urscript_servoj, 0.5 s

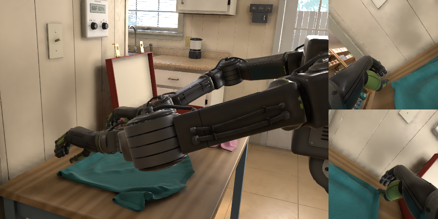R joints 77 26 -104 79 4 -51 100, 685 -110 66, 50 0 -87, 87 0 50, 15, tips 15 32 124, 21 62 125, 4 62 125, -12 61 121, -28 63 109. L joints 72 31 -100 83 -10 -54 104, 680 135 76, 61 1 -79, -79 0 -61, 14, tips 15 -32 125, 21 -61 125, 4 -61 125, -13 -62 121, -27 -62 109. Torso joints 447. Base. Camera 123 806 461, 36 -89 -27, -92 -38 4
servoj([1.3404, 0.4534, -1.8136, 1.3756, 0.0708, -0.8940, 1.7459]) # right
rq_move(216) # right
set_thumb([0.015, 0.032, 0.124]) # right
set_index([0.021, 0.062, 0.125]) # right
set_middle([0.004, 0.062, 0.125]) # right
set_ring([-0.012, 0.061, 0.121]) # right
set_little([-0.028, 0.063, 0.109]) # right
servoj([1.2554, 0.5383, -1.7399, 1.4551, -0.1680, -0.9431, 1.8138]) # left
rq_move(217) # left
set_thumb([0.015, -0.032, 0.125]) # left
set_index([0.021, -0.061, 0.125]) # left
set_middle([0.004, -0.061, 0.125]) # left
set_ring([-0.013, -0.062, 0.121]) # left
set_little([-0.027, -0.062, 0.109]) # left
set_torso([0.447])
set_base([0.000, 0.000, 0.0000])

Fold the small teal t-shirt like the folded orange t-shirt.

servoj([1.3617, 0.4600, -1.8148, 1.3829, 0.1309, -0.8883, 1.7072]) # right
rq_move(190) # right
set_thumb([0.015, 0.027, 0.124]) # right
set_index([0.021, 0.067, 0.125]) # right
set_middle([0.004, 0.067, 0.125]) # right
set_ring([-0.012, 0.068, 0.121]) # right
set_little([-0.028, 0.070, 0.109]) # right
servoj([1.2838, 0.5457, -1.7400, 1.4644, -0.0801, -0.9284, 1.7593]) # left
rq_move(190) # left
set_thumb([0.015, -0.027, 0.124]) # left
set_index([0.021, -0.067, 0.125]) # left
set_middle([0.004, -0.067, 0.125]) # left
set_ring([-0.013, -0.067, 0.121]) # left
set_little([-0.027, -0.069, 0.109]) # left
set_base([0.000, 0.000, 0.0001])
